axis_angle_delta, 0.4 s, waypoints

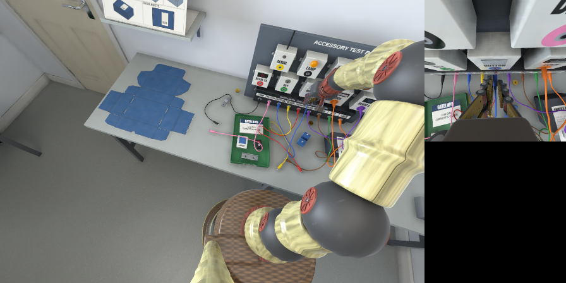R 624 -251 187, 38 -9 -92, -24 -97 0, 10. Base. Camera 38 192 910, 43 2 -90, 5 -100 0

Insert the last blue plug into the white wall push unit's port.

position: 1.2 -0.4 0.1; rotation: 0.16 0.94 -0.32 0.3; gripper: 0.0
base: 0.0 0.0 0.0
